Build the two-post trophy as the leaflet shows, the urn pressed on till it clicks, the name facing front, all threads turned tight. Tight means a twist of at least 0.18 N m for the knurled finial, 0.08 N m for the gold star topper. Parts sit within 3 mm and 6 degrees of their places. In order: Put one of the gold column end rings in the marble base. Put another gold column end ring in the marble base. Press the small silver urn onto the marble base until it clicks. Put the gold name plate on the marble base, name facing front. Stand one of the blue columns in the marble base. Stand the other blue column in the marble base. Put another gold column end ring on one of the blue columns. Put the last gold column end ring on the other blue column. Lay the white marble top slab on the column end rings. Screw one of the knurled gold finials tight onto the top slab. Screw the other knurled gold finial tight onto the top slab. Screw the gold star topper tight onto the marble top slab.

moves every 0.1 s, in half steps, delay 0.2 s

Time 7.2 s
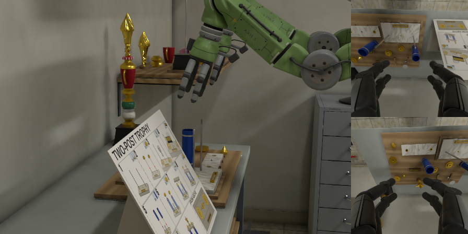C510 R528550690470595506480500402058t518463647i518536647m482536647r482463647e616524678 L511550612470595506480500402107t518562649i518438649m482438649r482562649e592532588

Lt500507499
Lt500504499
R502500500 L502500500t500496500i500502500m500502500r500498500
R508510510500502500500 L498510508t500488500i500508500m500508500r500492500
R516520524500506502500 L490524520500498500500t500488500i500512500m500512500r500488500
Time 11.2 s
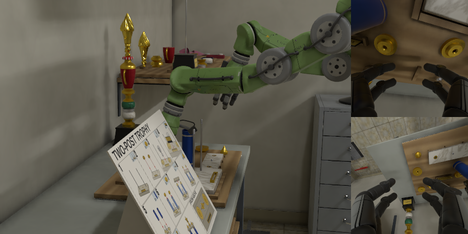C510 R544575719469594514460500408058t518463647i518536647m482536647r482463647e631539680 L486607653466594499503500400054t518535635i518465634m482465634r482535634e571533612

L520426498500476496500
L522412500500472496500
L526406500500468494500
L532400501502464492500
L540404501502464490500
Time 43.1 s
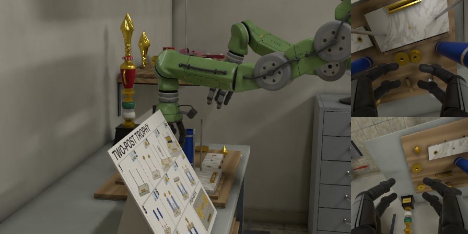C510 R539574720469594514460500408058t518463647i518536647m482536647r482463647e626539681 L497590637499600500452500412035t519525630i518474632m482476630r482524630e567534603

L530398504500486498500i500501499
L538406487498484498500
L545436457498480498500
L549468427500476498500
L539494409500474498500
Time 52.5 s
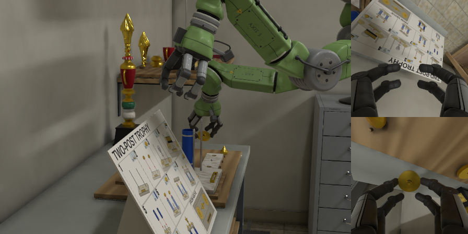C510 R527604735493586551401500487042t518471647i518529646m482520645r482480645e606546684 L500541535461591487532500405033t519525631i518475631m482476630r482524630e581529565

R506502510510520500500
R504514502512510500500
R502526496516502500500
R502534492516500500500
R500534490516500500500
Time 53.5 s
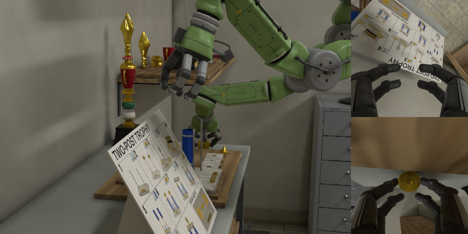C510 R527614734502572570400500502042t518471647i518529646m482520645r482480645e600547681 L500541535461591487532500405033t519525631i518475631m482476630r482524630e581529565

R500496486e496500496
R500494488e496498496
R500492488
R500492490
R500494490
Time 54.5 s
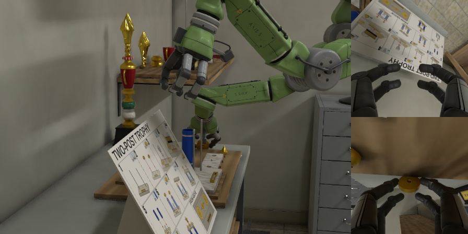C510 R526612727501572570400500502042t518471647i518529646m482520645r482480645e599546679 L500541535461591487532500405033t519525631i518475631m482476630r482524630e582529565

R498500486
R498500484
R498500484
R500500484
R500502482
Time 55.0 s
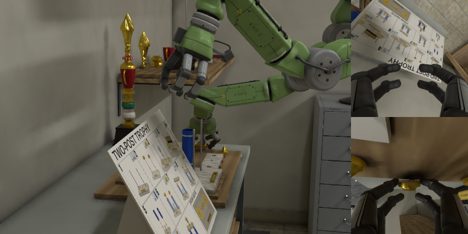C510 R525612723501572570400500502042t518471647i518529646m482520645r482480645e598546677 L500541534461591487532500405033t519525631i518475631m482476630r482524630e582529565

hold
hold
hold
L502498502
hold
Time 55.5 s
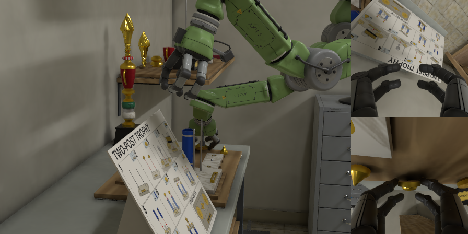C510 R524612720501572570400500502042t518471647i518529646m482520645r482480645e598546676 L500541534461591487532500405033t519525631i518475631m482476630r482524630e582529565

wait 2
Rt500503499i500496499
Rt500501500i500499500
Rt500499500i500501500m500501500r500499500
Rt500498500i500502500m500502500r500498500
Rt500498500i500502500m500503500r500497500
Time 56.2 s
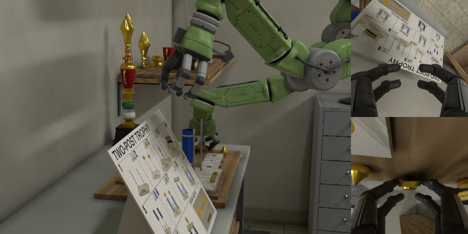C510 R525612720501572570400500502043t518471647i518530646m482520645r482480645e598546676 L500541534461591487532500405033t519525631i518475631m482476630r482524630e582529565

Rt500497500i500503500m500504500r500496500
Rt500492500i500510500m500514501r500487501
Rt500490500i500516500m500517501r500483501
Rt500493500i500517500m500515501r500485501
Ri500513500m500509501
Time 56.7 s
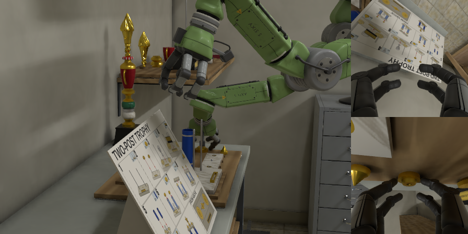C510 R525612720501572569400500502059t518462647i518537646m482531646r482469646e598546676 L500541535461591487532500405033t519525631i518475631m482476630r482524630e582529565

Rt500499500i500508500r500495501
Rm500502500r500498500
Ri500501500
Ri500499500
Ri500497500
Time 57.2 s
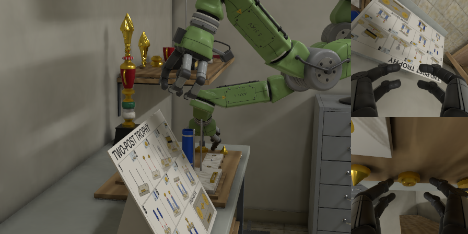C510 R524612720501572570400500502073t518459647i518548646m482540646r482460646e598546676 L500541534461591487532500405033t519525631i518475631m482476630r482524630e582529565

Ri500496500
Ri500495500
Ri500495500
Ri500496500
R502488502498502500500i500497500
R502470500496502500500i500497500
R500456496490500502500
R500454494482500500500i500498500
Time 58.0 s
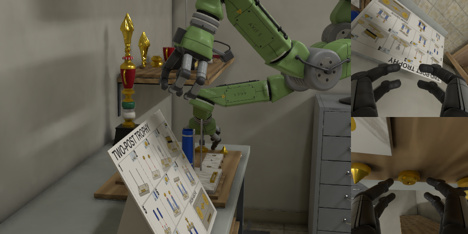C510 R524610720502573568400500503068t518459647i518543646m482541646r482460646e599546677 L499541535461591487532500405033t519525631i518475631m482476630r482524630e582529565

R500458492478500500500
R498464492474500500500
R498472492474502500500
R498478494478502500500
R500484494482502500500
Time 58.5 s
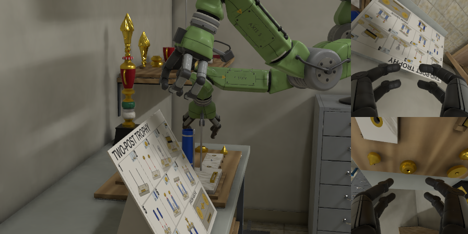C510 R524600717501585552400499503067t518459647i518542646m482541646r482460646e600543679 L500541535461591487532500405033t519525631i518475631m482476630r482524630e582529565

R500486496486500500500
R502490498490500500500
hold
hold
hold
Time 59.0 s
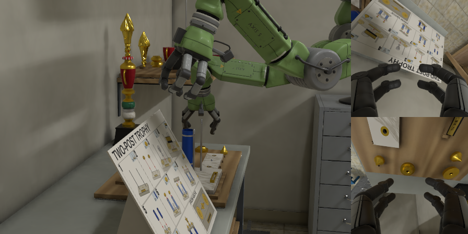C510 R523597716501591542400500503067t518459647i518542646m482541646r482460646e600542681 L500541535461591487532500405033t519525631i518475631m482476630r482524630e582529565

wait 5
Rt500499501i500501501m500502501r500498501
Rt500491502i500508502m500509502r500491502
Rt500480502i500520502m500520502r500479502
Rt500476500i500527500m500527500r500473500
Rt500479499i500525498m500525498r500475498
Rt500487499
Rt500491498
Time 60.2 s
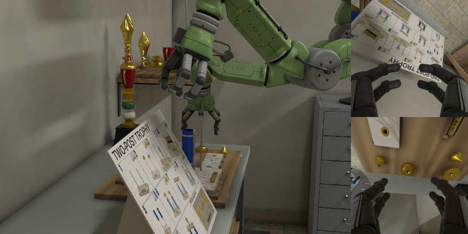C510 R523597716501591543400500503117t518434648i518567648m482567648r482433648e600542681 L500541535461591487532500405033t519525631i518475631m482476630r482524630e582529565

Rt500494498
Rt500497499
R502498500500498500500t500510500i500495500m500495500r500505500
R500498502498490500500t500514500i500489500m500489500r500511500
R500500504498484500500i500488500m500488500r500512500
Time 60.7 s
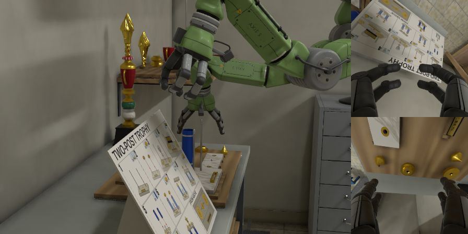C510 R523597716501591543400500503126t518425646i518574647m482574647r482426647e600542680 L500541535461591487532500405033t519525631i518475631m482476630r482524630e582529565

R502504504498478500500t500508500i500489500m500489500r500511500
R502506504498474500500t500506500i500489500m500489500r500511500
R500508506498472500500t500505500i500489500m500489500r500511500
R500510506498468500500t500505500i500489500m500489500r500511500
R498512506496464500500t500506500i500489499m500489499r500511499
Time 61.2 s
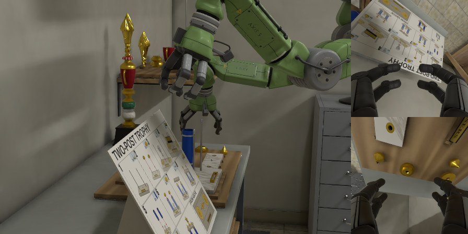C510 R523598716494591541401500485098t518443647i518557647m482556647r482444647e604544681 L500541535461591487532500405033t519525631i518475631m482476630r482524630e582529565

R500514508496462500500t500507500i500489495m500489494r500511494
R500514508498460500500t500508500i500488490m500488490r500512490
R500514506498460500500t500508498i500494493m500494493r500506493
R498512508496462498500t500509495i500496493m500496493r500504493
R500512508496462498500t500509492i500498496m500498496r500502496
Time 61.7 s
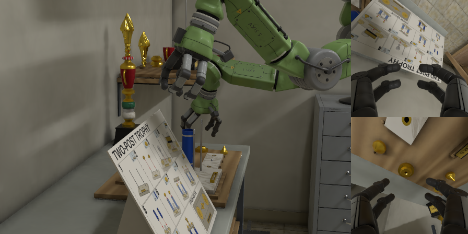C510 R522603718480592533414500449068t518454646i518537639m482537639r482463639e610546682 L500541535461591487532500405033t519525631i518475631m482476630r482524630e582529565

R498512506498464500500t500505494
R498512506498466500500t500504494
R500510506498470498500t500503498i500498499m500498499r500503499
R502510506498474498500t500504500i500493498m500494498r500507498
R500508504500478498500t500501499i500500499m500501500r500499500
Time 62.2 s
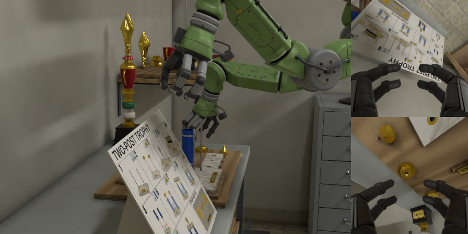C510 R521606719473594523435500424055t518464637i518535635m482535635r482465635e612547684 L500541535461591487532500405033t519525631i518475631m482476630r482524630e582529565

R500506504500480500500t500500498m500502501r500498501
R500504502498482500500i500504501r500496501
R502504502498488500500t500500498
R502500502500494500500t500500499
hold
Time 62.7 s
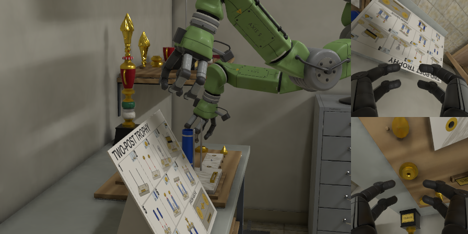C510 R520608720471594517448500414054t518465636i518535634m482535635r482466635e612547685 L500541535461591487532500405033t519525631i518475631m482476630r482524630e582529565

hold
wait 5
R500498500
hold
hold
R502500500
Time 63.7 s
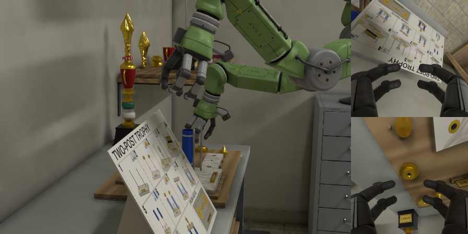C510 R520608720470594517450500414054t518465635i518535635m482535635r482465635e612547685 L500541535461591487532500405033t519525631i518475631m482476630r482524630e582529565

hold
R504512500
R504526500
R502534500
R502534500
R502530500
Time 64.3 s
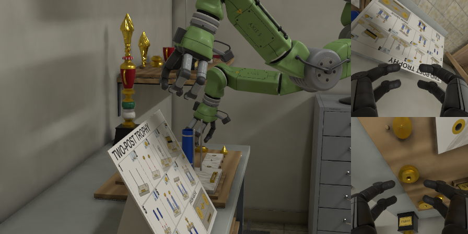C510 R520613720471594517450500414054t518465635i518535635m482535635r482465635e612548685 L500541535461591487532500405033t519525631i518475631m482476630r482524630e582529565

R502522500
R502510500
hold
hold
hold
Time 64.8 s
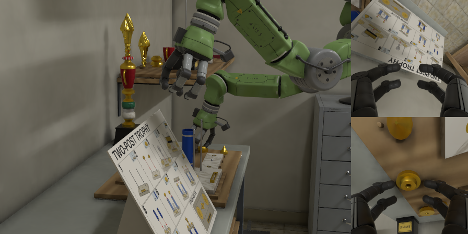C510 R520617720470594517450500414054t518465634i518535634m482535635r482465635e611549685 L500541534461591487532500405033t519525631i518475631m482476630r482524630e582529565

R506508500t500505497i500495497m500495496r500505496
Rt500510496i500490496m500490495r500510496
Rt500502500i500497500m500498500r500502500
Rt500501500i500496499m500497500r500504500
Rt500500501i500496500m500498501r500502500
Rt500502500i500496499m500496499
Rt500504497i500494497m500495496r500504496
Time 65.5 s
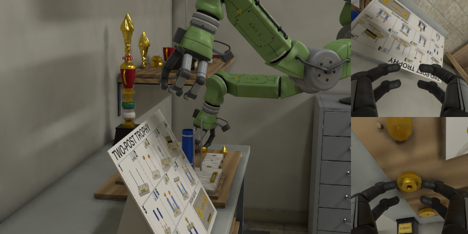C510 R520617720470594517450500414044t518470632i518530632m482529633r482471633e611549685 L500541535461591487532500405033t519525631i518475631m482476630r482524630e582529565

Rt500506497i500493497m500495496r500505497
Rt500508497i500491497m500494497r500506497
R502492500t500505499i500495499m500499500r500501500
R502472500m500501500
R500456496
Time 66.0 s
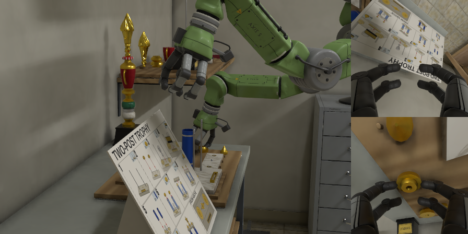C510 R520618720471594517450500414042t518471631i518529631m482522629r482478629e612549685 L499541535461591487532500405033t519525631i518475631m482476630r482524630e582529565

R500450486m500502500
R500448470
R495444452500498500500i500493498m500499500r500501500
R493440436t500505498i500492497
R491432428500496500500m500498499r500502499
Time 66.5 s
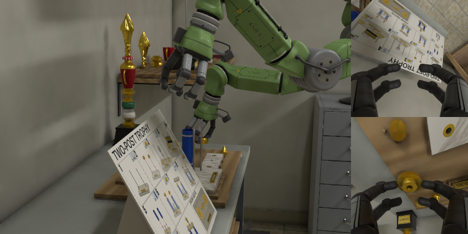C510 R520604713470594517450500413042t518472631i518529631m482524629r482477629e613547683 L500541535461591487532500405033t519525631i518475631m482476630r482524630e582529565

R491428422t500506498i500491497m500498499r500502499
R493426420500496498500m500498499r500502499
R493426420500496498500
R491424420498496500500
R491424420498496500500
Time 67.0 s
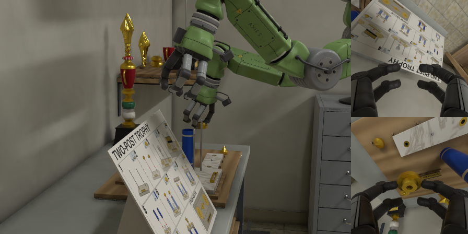C510 R517588695470594517453501412041t518472631i518529631m482522628r482479628e611543678 L500541535461591487532500405033t519525631i518475631m482476630r482524630e582529565

R491426418500496500500
R491430414500496498500
R491440410498494498500
R491452406
R490464400498496500500t500504498i500493498m500502501r500498501
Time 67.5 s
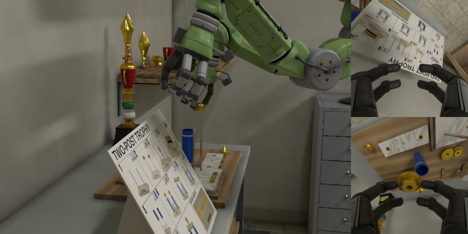C510 R514568673469594516456501410041t518472631i518529631m482521628r482479628e605536671 L500541535461591487532500405033t519525631i518475631m482476630r482524630e582529565

R490480396500496500500i500494498m500503501r500497501
R490496392500494500500t500503499
R490508394m500502501
R490514396498496500500t500504499
R490518396498496500500i500493498m500499500r500501500
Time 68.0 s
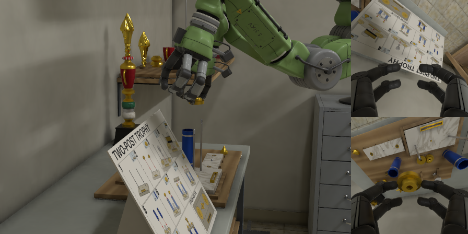C510 R511563645469594515459501409042t518471631i518529631m482524629r482477629e597532660 L500541534461591487532500405033t519525631i518475631m482476630r482524630e582529565

R490520400498496502500
R491518406498494502500t500505498i500492497m500498499r500502499
R493516420t500506498i500491497m500497499r500502499
R495512434
R497510450498498502500
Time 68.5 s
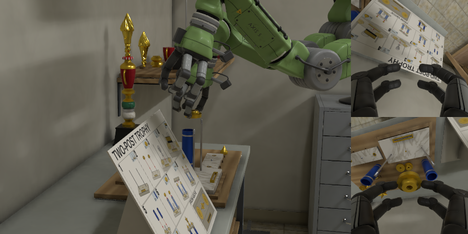C510 R508568618469594514463501407042t518471631i518529631m482523629r482478629e591528647 L499541534461591487532500405033t519525631i518475631m482476630r482524630e582529565

R498506468
R500502488
R502498498498498500500m500501500
Rt500504499i500494498m500503501r500498501
Ri500494499r500497501
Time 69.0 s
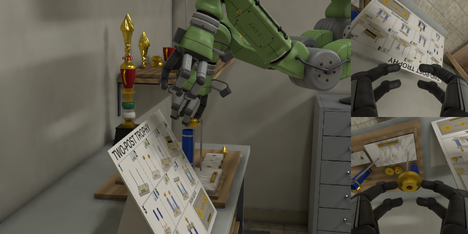C510 R506570608468594513463501407041t518472631i518529631m482521629r482479628e589526643 L499541534461591487532500405033t519525631i518475631m482476630r482524630e582529565

hold
hold
hold
R508506506496500502500
R514516510494498502500
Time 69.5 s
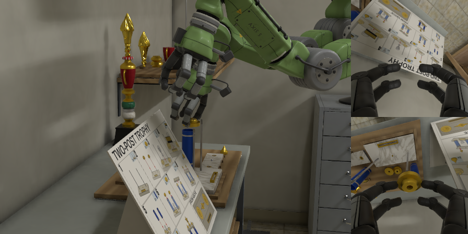C510 R506570608468594513464500407042t518472631i518530632m482524629r482476629e589526643 L500541534461591487532500405033t519525631i518475631m482476630r482524630e582529565

R512520508
R506518504
R502518502
R502522502
R502522500502500506500
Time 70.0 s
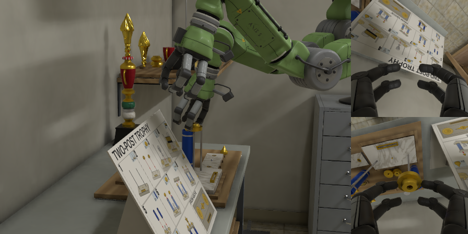C510 R508575609468594510465498406042t518472631i518530632m482524629r482476629e591530645 L500541535461591487532500405033t519525631i518475631m482476630r482524630e582529565

R502524502504500512500
R504526502506500518500
R504530500508500522500
R504532500508500524500
R504534500508500526500
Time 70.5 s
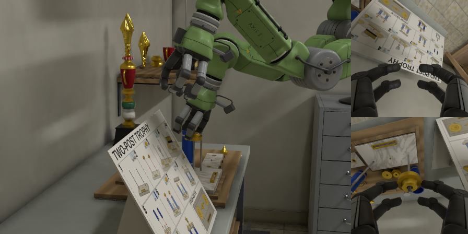C510 R508581609459590514465498406042t518472631i518530632m482524629r482476629e596536646 L500541534461591487532500405033t519525631i518475631m482476630r482524630e582529565

R504540502508500524500
R504546500506500520500
R502556500504500512500
R502564502
R502564502
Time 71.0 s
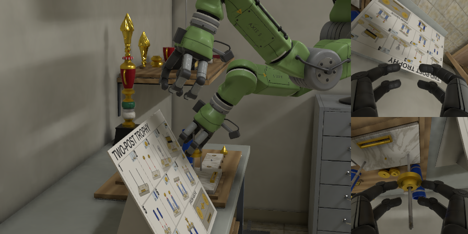C510 R508592609443579520465498406042t518472631i518529632m482524629r482476629e603542646 L500541534461591487532500405033t519525631i518475631m482476630r482524630e582529565

R502556502
R502542502i500492497m500499500r500501500
R502532502t500503499i500494497m500501500r500500501
R502524502
R502520502i500494498m500501500
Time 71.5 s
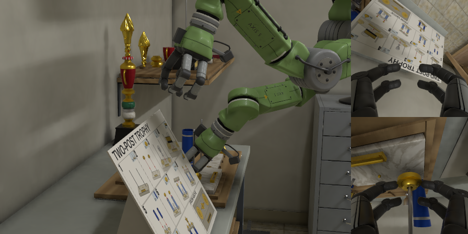C510 R508607609442579521465499406042t518472631i518529631m482523629r482476629e602544646 L499541534461591487532500405033t519525631i518475631m482476630r482524630e582529565

R502512502
hold
hold
R502498502
hold
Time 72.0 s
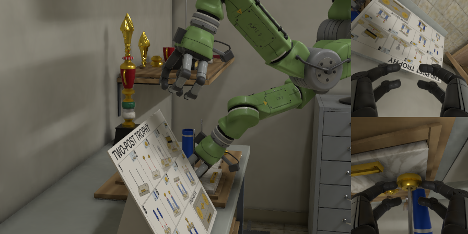C510 R508610609442579520465498406042t518471631i518529631m482524629r482476630e601544645 L499541534461591487532500405033t519525631i518475631m482476630r482524630e582529565

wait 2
Rt500502499i500496499
Rt500501500i500499500
Rt500499500i500501500m500501500r500499500
Rt500498500i500502500m500502500r500498500
Rt500497500i500502500m500503500r500497500
Rt500497500i500503501m500504500r500496500
Rt500494504i500506506m500508504r500491504
Ri500504504
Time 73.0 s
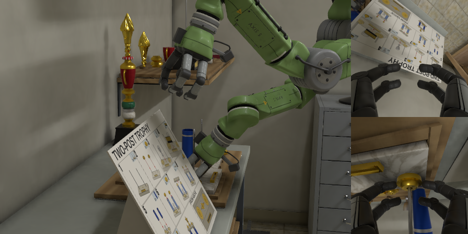C510 R508610609442579520465498406047t518469631i518532631m482527630r482473630e601544645 L500541534461591487532500405033t519525631i518475631m482476630r482524630e582529565

Ri500504504m500506504
hold
Ri500503502
hold
Rt500499500
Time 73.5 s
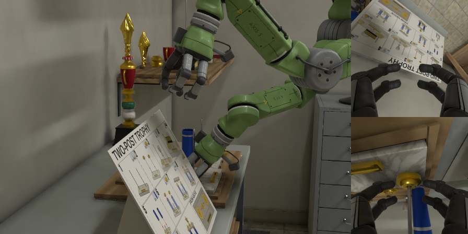C510 R508610608442579520465498406053t518465634i518534635m482534634r482466634e601544645 L500541534461591487532500405033t519525631i518475631m482476630r482524630e582529565

Ri500504502
hold
Rt500499500
hold
Ri500505502
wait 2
Rt500500499
hold
Rt500501500i500506502
Rt500501501
R506500502
R514490498t500500501
R522478494i500503500
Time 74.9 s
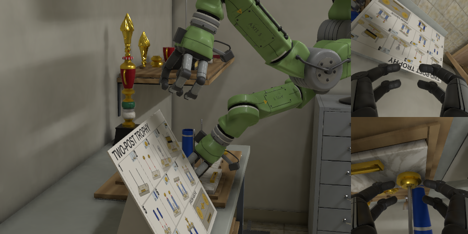C510 R508610609442579520465498406055t518466633i518536636m482534634r482466634e602544646 L500541535461591487532500405033t519525631i518475631m482476630r482524630e581529565

R526464494i500497498
R528458494i500495497
R522454496i500496498
R512460498
R506478500500500500500
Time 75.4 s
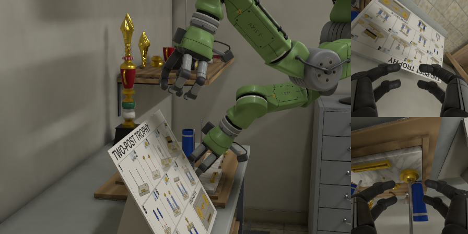C510 R514601607442579520465498406054t518466634i518536634m482534634r482466634e606545647 L500541534461591487532500405033t519525631i518475631m482476630r482524630e582529565

R502492500
hold
hold
Rt500499501i500500501m500501501r500499501
Rt500492507i500507507m500508507r500492507
Rt500479512i500521512m500522512r500478512
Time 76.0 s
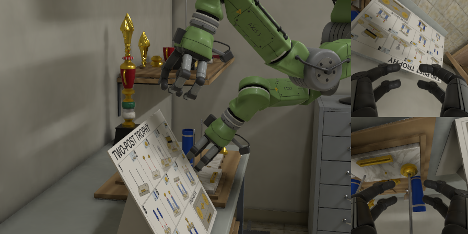C510 R514598606442579520465498406054t518466634i518535634m482534634r482466634e607545647 L499541534461591487532500405033t519525631i518475631m482476630r482524630e582529565

Rt500470512i500528512m500528512r500472512
Rt500472506i500531506m500531506r500469506
Rt500481501i500520501
Rt500490499m500510499
hold
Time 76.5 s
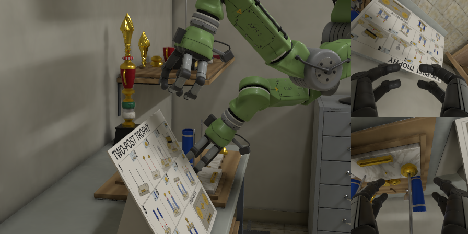C510 R514598606442579520465498406120t518433648i518569648m482569647r482432647e607545647 L499541534461591487532500405033t519525631i518475631m482476630r482524630e582529565

hold
R502484502t500510500i500496500m500496500r500505500
R502470502t500513500i500490500m500490500r500510500
R502462500i500489500m500488500r500511500
R502460500t500508499i500489499m500489499r500510499
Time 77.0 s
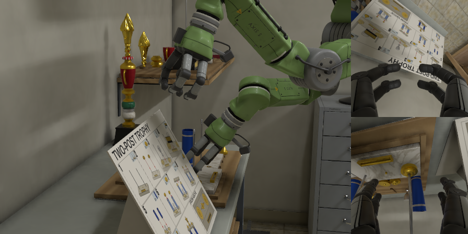C510 R514596606442579520465498406124t518431647i518572647m482572647r482429647e607545647 L500541534461591487532500405033t519525631i518475631m482476630r482524630e582529565

R502458502t500506500i500490500m500489500r500510500
R502456502t500505500i500489500m500489500r500511500
R502454502t500504500i500488500m500488500r500512500
R502454502t500505500i500489500m500488500r500511500
R502454502t500507500i500489500m500488500r500511500
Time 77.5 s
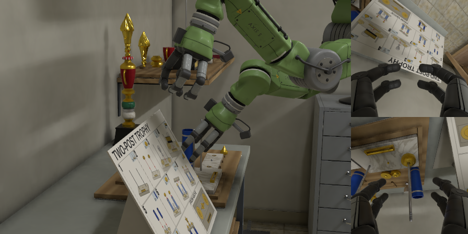C510 R514585606442579520466498406094t518444647i518554647m482553647r482446647e607543647 L500541534461591487532500405033t519525631i518475631m482476630r482524630e582529565

R502454502t500508500i500488500m500488500r500511500
R502452500t500508500i500488500m500488500r500512500
R500452502t500509500i500488500m500488500r500512500
R496450508500504498500t500509500i500488500m500488500r500512500
R492452514498508496500t500509500i500488500m500488500r500512500
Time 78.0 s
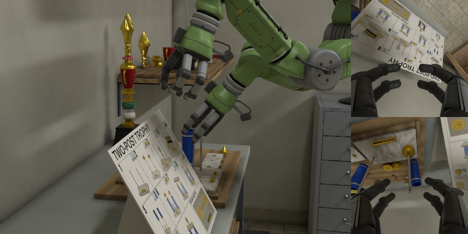C510 R514573606442579520465498406067t518454647i518537647m482536647r482462647e605540646 L500541534461591487532500405033t519525631i518475631m482476630r482524630e582529565

R488460518498512494500t500512500i500487500m500488500r500513500
R484472524498514492500t500512500i500487500m500489500r500513500
R480488530498518490500t500512500i500494500m500495500r500506500
R477502534496520490500t500513500i500495500m500495500r500506500
R477516534494520490500t500507499i500498499m500498499r500502499
